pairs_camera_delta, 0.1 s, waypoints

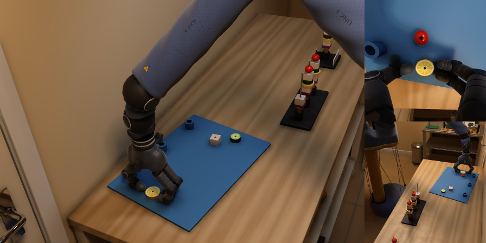R -81 200 1259, 9 81 58, 88 21 -43, 48, tips 0 -36 158, 15 34 160, -15 34 160. Base. Camera 897, -8 -81 -58

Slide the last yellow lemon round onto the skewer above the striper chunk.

position x=-1 y=+0 z=+1 rotation rx=-0.2 ry=+0.2 rz=-0.3 grip=-9 thumb thumb_x=+0 thumb_y=+4 thumb_z=+1 index index_x=+0 index_y=-5 index_z=+0 middle middle_x=+0 middle_y=-5 middle_z=+0 | base forward=+0 left=+0 turn_left=+0.0
